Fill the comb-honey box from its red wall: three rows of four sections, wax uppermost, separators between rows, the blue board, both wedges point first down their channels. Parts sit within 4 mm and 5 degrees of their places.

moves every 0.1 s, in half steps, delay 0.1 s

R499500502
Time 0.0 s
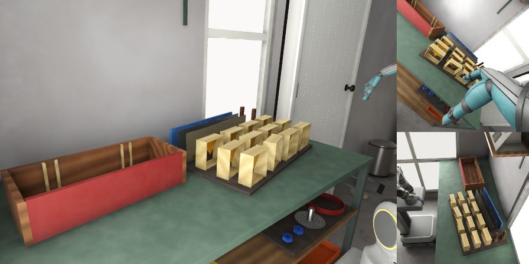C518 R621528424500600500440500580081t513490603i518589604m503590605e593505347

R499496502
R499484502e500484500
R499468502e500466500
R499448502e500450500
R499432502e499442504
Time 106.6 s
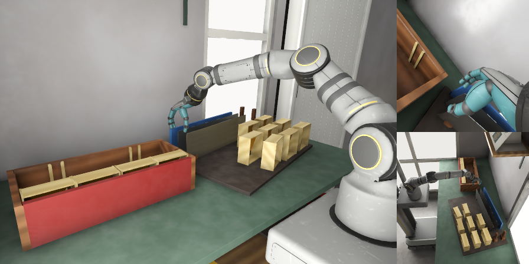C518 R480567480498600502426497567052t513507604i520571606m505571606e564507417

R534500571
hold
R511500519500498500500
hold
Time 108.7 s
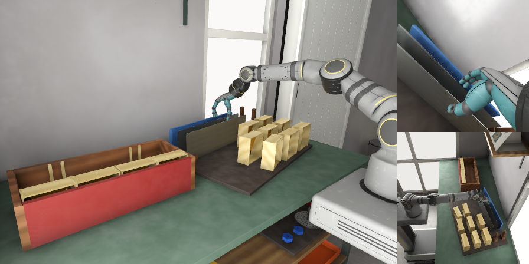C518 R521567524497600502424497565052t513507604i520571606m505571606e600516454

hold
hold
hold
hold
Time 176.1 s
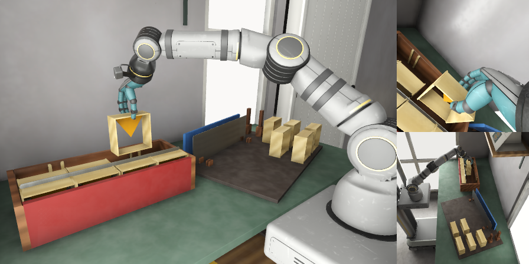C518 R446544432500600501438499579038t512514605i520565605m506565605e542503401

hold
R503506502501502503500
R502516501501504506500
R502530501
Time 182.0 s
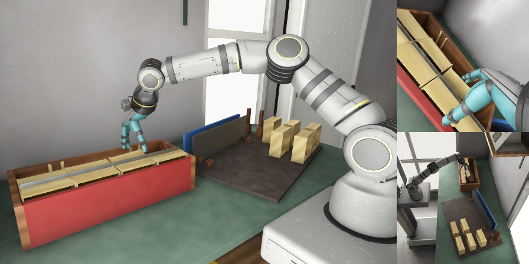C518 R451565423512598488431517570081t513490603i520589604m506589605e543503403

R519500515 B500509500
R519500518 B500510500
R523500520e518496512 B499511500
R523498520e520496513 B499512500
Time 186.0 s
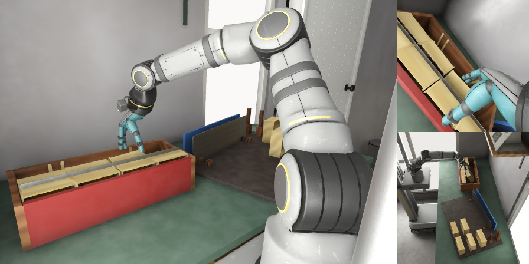C518 R449565421512599488430517570081t513490603i520589604m506589605e530495372

R519498515 B499509499
R517500514 B500508500
R514500512 B500507500
R514500512 B500505500
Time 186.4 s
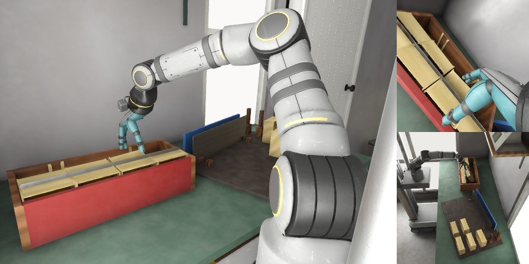C518 R450565421512599488430517570081t513490603i520589604m506589605e529495370

R512500511 B500505500
R509498508 B500504500
R506500506
R504500505 B500501500
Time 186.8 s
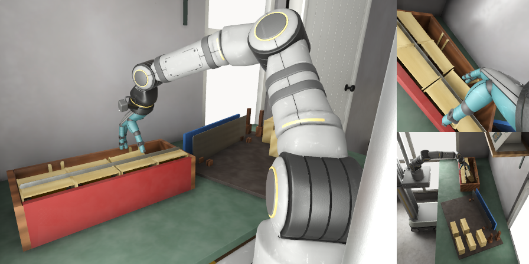C518 R450565421512599488430517570081t513490603i520589604m506589605e529496369

hold
hold
hold
hold
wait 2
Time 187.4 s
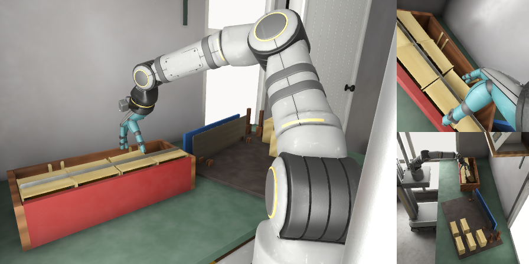C518 R450565422512599488430517570081t513490603i520589604m506589605e529496369

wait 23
R505512503
R508524506
R510534507
R507534507
R501524506
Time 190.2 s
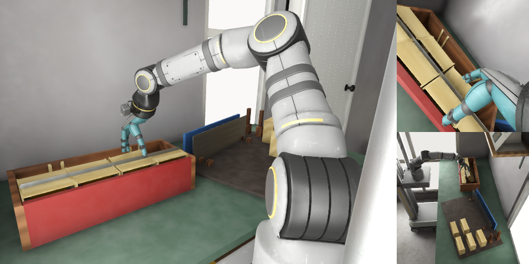C518 R451569422512599488430517570081t513490603i520589604m506589605e529497370

R496512509
R489502512
R486500517
R481498521m499501500
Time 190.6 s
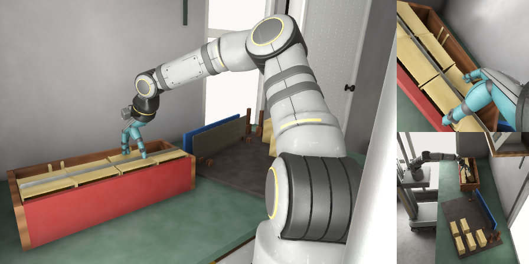C518 R451570424512599488430517570081t513490603i520589604m506589605e528498371

R476498525m499502500
R474500528
R473502530
R473504530
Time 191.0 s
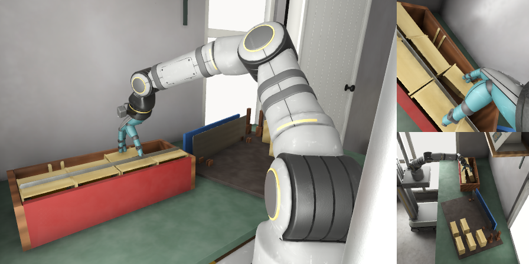C518 R447570427512599488430517570081t513490603i520589604m505590605e525500373

R473506530
R474506528
R476506525m500499500
R479506520
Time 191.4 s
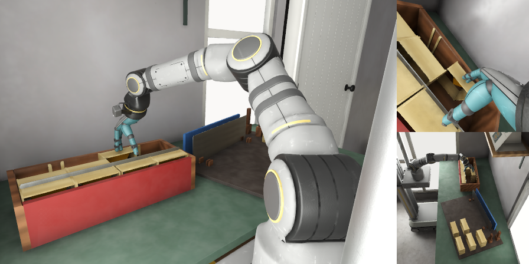C518 R443571432512598488430517570081t513490603i520589604m505591605e521505376

R484504516
R492492509498502499500
R496482502
R506478492494504494500m501501501
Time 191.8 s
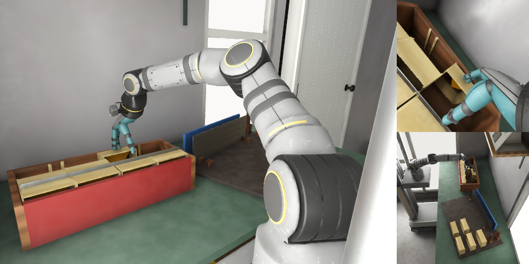C518 R441571434512598487431518570081t513490603i520589604m505589605e517508377

R513478480490506490500
R524480465481508485500
R532482456476512479500m500499500
R536482450472512477500e499492494
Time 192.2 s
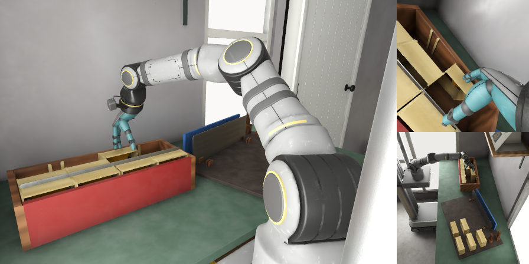C518 R443568431517597481434525571081t513490603i520589604m506590606e517507376

R538484448472514477500e498494496
R533486455476512479500
R526490462481510482500
R517492475
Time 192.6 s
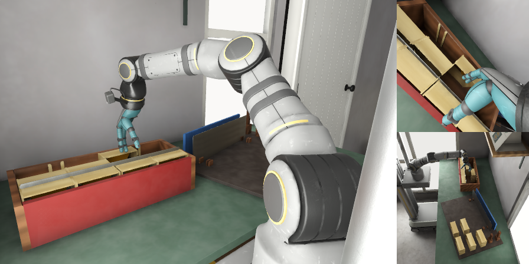C518 R448565423526591467443542571081t513490603i520589604m506589606e517505375

hold
hold
R503500499498500499500
hold
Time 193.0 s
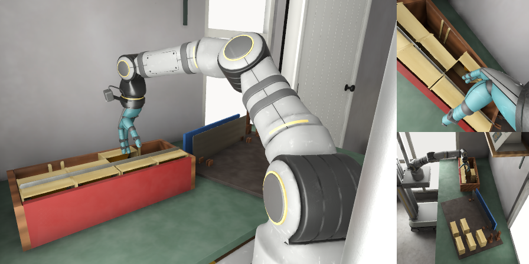C518 R450565420529589463446546570081t513490603i520589604m506589606e516505375

R500500500
R500502500
R499518497498500499500
R501536496497500498500
R500552493495500497500
R501560491495500497500
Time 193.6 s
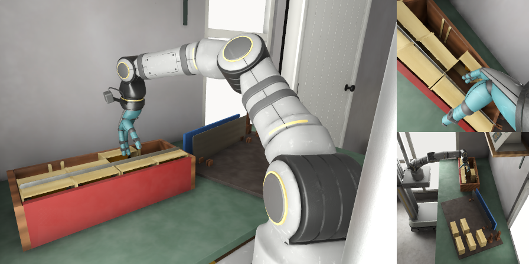C518 R450567420529588463446547570081t513490603i520589604m506589606e516505375

R501562491495500497500
R504560491495500497500
R506548487
R510532485
